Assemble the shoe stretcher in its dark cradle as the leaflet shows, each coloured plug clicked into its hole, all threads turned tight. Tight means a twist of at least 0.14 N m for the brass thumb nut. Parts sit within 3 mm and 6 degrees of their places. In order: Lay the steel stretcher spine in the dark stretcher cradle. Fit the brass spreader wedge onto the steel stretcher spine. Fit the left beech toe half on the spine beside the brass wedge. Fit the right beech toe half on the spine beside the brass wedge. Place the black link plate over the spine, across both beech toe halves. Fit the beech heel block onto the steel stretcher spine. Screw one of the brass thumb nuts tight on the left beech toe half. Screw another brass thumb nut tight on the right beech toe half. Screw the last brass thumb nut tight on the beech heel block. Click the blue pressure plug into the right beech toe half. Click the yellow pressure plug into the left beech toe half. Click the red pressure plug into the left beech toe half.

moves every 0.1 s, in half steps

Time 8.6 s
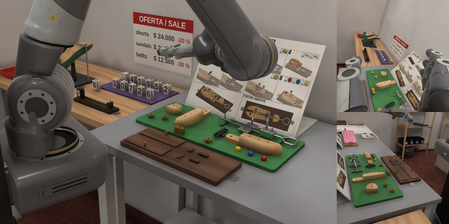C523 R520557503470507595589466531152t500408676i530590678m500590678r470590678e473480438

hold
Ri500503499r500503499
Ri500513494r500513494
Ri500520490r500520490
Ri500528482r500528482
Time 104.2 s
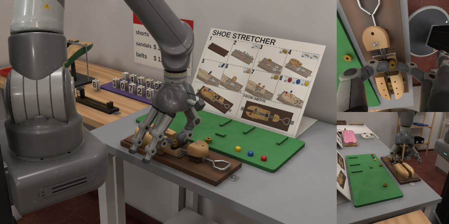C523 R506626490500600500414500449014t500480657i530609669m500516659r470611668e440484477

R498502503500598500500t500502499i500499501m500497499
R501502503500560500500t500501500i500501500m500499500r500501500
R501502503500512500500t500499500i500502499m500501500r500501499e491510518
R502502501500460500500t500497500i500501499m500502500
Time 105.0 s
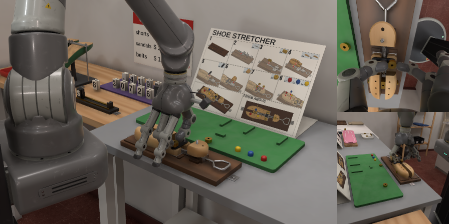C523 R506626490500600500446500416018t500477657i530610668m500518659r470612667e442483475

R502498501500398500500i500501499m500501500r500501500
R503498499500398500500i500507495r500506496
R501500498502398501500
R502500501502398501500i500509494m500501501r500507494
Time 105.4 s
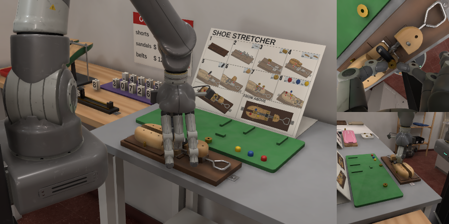C523 R507626490500600500522500402019t500477657i530616664m500519659r470618663e448480467

R500500500500404500500t500505501i500510492m500497501r500508493
R500500500500442500500m500496501
R500500500500492500500t500500501m500495500
R499502497500544500500t500501499i500501499m500499499r500503497
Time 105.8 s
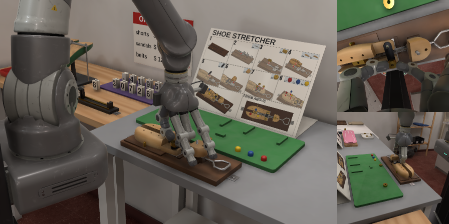C523 R507626490500600500549500413016t500478658i530624657m500517661r470623659e451480464

R499502497500584500500t500502498i500496504m500496497r500499501
R498502499499602502500i500494505m500497498r500496503
R498502499500604500500t500504499i500492506m500497499r500496503
R498500499500604500500i500492506r500496503
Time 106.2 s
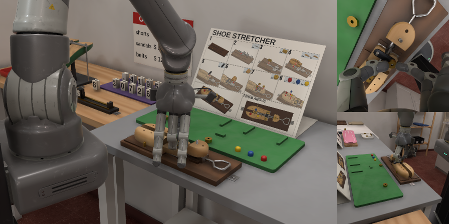C523 R507626490500600500476500403014t500479657i530617663m500516659r470618662e447481469

R497500501500604500500i500492506r500494505e469516542
R499502502498604499500r500493505
R499502502498604499500i500494504m500497499r500495504
R499502502500604500500r500499500
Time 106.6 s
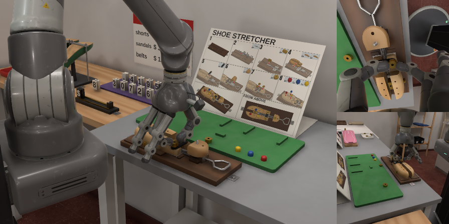C523 R506626490500600500414500449014t500480658i530610668m500517659r470612667e440485478

R499502502500598500500r500499500
R499502502500560500500
Rm500496499r500496502
Ri500499501r500496503
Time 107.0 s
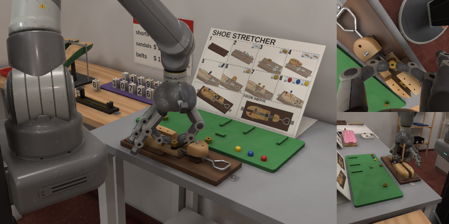C523 R506626490500600500401500484014t500480658i530609669m500517660r470610668e434489486

hold
R500500500500500500500
Rr500499500
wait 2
R500502500500498500500
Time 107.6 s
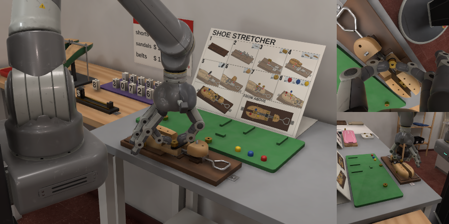C523 R506626490500600500401500484014t500480658i530608670m500517660r470607670e434489486

R500504500500488500500t500501499m500498499
R499504497500454500500t500499500m500501500r500500501
R499504497500418500500t500498500m500502500
R501502498500402500500t500497500m500503500
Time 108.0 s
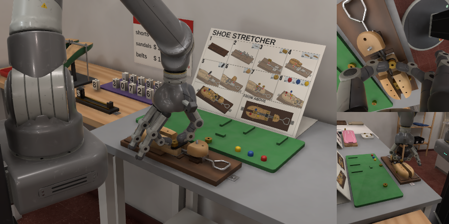C523 R506626490500600500412500452015t500479657i530608670m500517659r470608670e438486481

R500502500500396500500r500499500
R500500500500396500500m500502500r500499500
R501500498500396500500
R503500499500396500500
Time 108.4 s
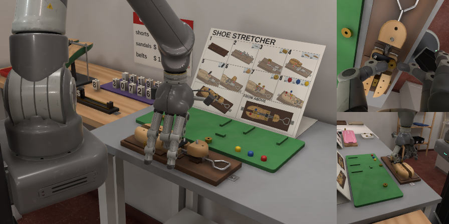C523 R507626490500600500473500404020t500477657i530608670m500520659r470607670e445482471

R502500501500398500500i500501499r500501499
R500500500500398500500t500500501
R501500498499406502500t500501501i500517487m500496501r500518487
R503498499500444500500
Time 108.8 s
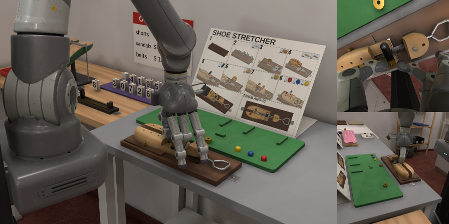C523 R507626490500600500548500412020t500477658i530611667m500520660r470610668e450480465

R500500500500490500500m500495500
R497502498500542500500t500502499i500504496m500499499r500504496
R498502499500582500500t500503499i500497503m500498498r500498501
R498502499500600500500i500493506m500498498r500494505
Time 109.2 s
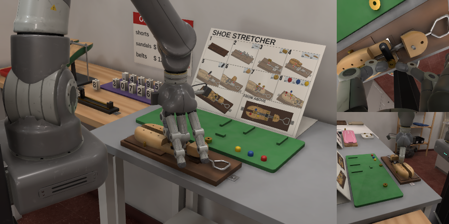C523 R507626490500600500525500403015t500477658i530623658m500516659r470623658e449480466

R500500500500604500500t500504499i500492506m500497499r500492506
R500500500500604500500i500493505m500497499
R500502500500604500500t500504499i500493505r500492506
R500502500500604500500i500494504r500494504
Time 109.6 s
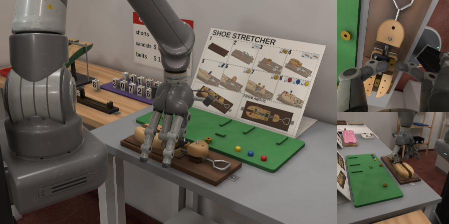C523 R506626490500600500448500414014t500478658i530615665m500516659r470615664e444482473

R500502500500604500500i500494504r500494504
R500502500498604499500r500495503
R500502500498596499500t500502499m500497499r500498502
R500502500500556500500t500501500i500501500m500499500r500501500
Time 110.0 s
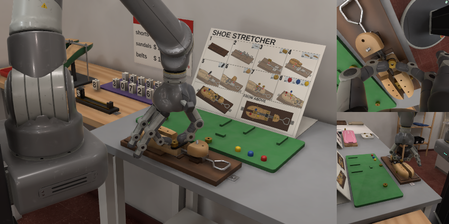C523 R506626490500600500403500475014t500479658i530609668m500516659r470609669e436488483

R501502498502508501500t500499500i500502499m500501500r500503498
R501502498500458500500t500497500m500502500
R501502498500418500500m500502500
R501500498500400500500
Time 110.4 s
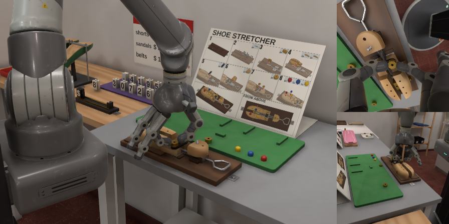C523 R506626490500600500412500452018t500477658i530611668m500518659r470611667e439486480

R501500498500396500500
R500500500500396500500t500501500i500501499m500501500
R502500501500398500500t500501500i500503498r500503498
R503498499500398500500i500506496m500501500r500506496
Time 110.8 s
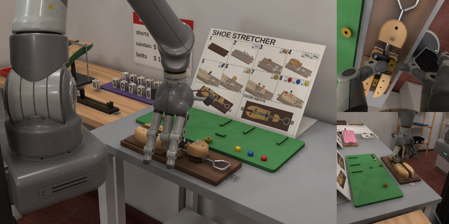C523 R506626490500600500473500404019t500477658i530612667m500519660r470612666e446481470

R503498499500398500500i500508494m500501500r500508495
R500500500499398502500
R500500500499404502500i500508493m500496500r500507494
R502500501500444500500
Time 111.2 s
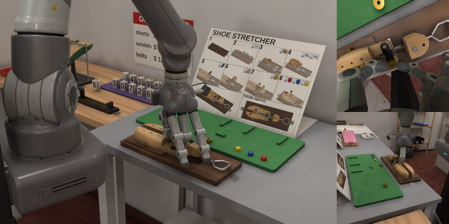C523 R507626490500600500548500412019t500477658i530620661m500519660r470621661e450480465

R498502499500492500500i500505496r500504496
R497502498500544500500t500502500i500501499m500500499r500501499
R498502499500582500500t500503499i500496504m500498498r500496503
R498502499500600500500i500493506r500493506
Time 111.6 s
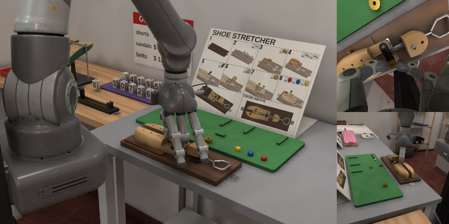C523 R507626490500600500525500403015t500478658i530623658m500516659r470623658e449480466

R500500500500604500500t500504499i500492506m500497499r500492506
R500500500500604500500i500494505r500493505e472512537
R500502500500602500500i500494505r500492505
R500502500498602499500i500493505
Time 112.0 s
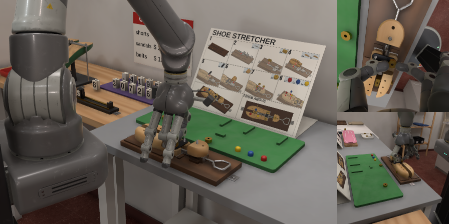C523 R506626490500600500448500414014t500479658i530616664m500516659r470614665e444482473

R500502500498604499500i500497502r500496503
R500502500500604500500i500501499m500496499r500498502
R500502500500594500500t500502499i500501499m500497499
R500502500500556500500t500501500m500499500r500500499
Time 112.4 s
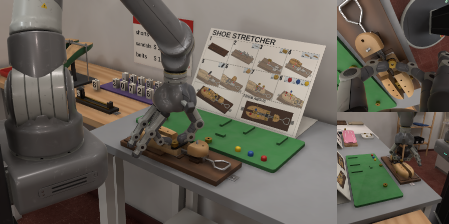C523 R506626490500600500403500475014t500479658i530613666m500517659r470610668e436488484

R500502500500510500500t500499500i500498501m500501500r500501499
R501502498500456500500t500498500i500499501m500502500
R499502497500416500500
R499500497500400500500t500498500
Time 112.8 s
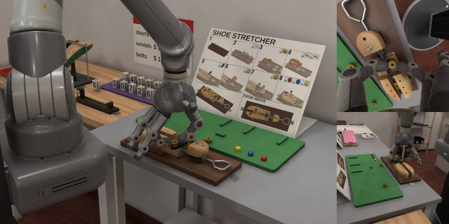C523 R506626490500600500412500452017t500478658i530612667m500518659r470611667e438486481

R501500498500396500500
R500500500500396500500
R502500501500398500500
R503500499500398500500i500501499m500501500r500501499
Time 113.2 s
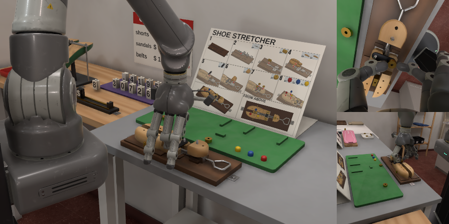C523 R507626490500600500473500404019t500477658i530611668m500518659r470611667e446482471

R503500499500398500500i500503498r500503498
R500500500500398500500
R500500500499406502500
R502500501499442502500
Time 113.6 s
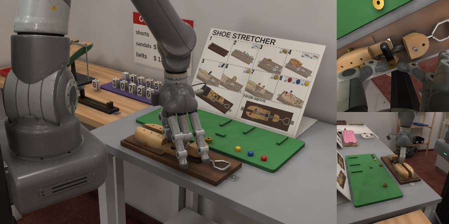C523 R507626490500600500548500412019t500477657i530615666m500519659r470614665e450480465

R500502500500480500500t500500501
hold
hold
R498502499500504500500i500510491m500497501r500511492
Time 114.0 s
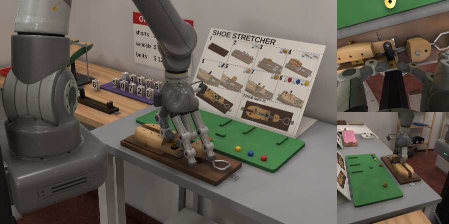C523 R507626490500600500556500417019t500477657i530615666m500519659r470614665e451480464

R498502499500512500500m500496501
R498502499499546502500
R498502499499584502500t500501500i500503497m500499499r500501499
R498502499498602499500t500503499i500497503m500498498r500497502
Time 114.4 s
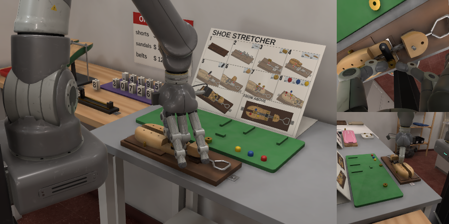C523 R507626490499600500525500403016t500477658i530624657m500516660r470625657e450480466

R498500499498604499500i500495505r500495505
R498500499500602500500t500505499i500493505m500497499r500492506
R500502500500602500500i500492506m500497499r500492506
R500502500498604499500r500492506
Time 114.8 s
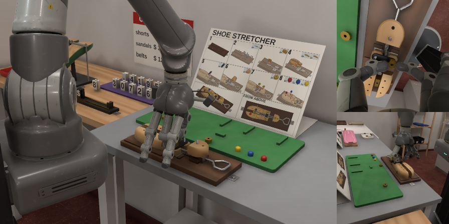C523 R506626490499600500448500414015t500478658i530616663m500516659r470617663e445482472

R500502500498604499500i500493505r500493505
R499502502500602500500i500493505r500494504
R500502500500596500500t500502499i500496503m500497499r500497502
R500502500500558500500t500501500i500502499m500499500r500501499e472524541
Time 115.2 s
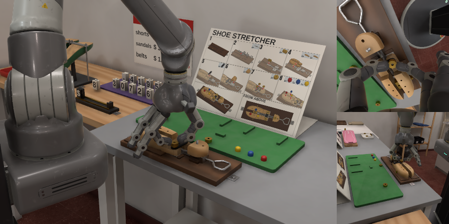C523 R506626490500600500403500476015t500479658i530610668m500517660r470610668e437487483

R500502500500508500500t500499500i500505497m500501500r500504497
R499502497500456500500t500497500i500504497m500502500
R499502497500416500500
R501500498500400500500r500501500
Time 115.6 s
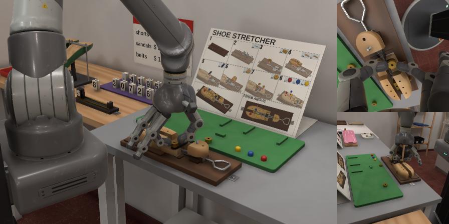C523 R506626490500600500412500452018t500477658i530614666m500518660r470613666e438486480

R503500499500398500500
R502500501500396500500
R500500500500396500500
R501498498500398500500t500501500i500505496m500501500r500504496
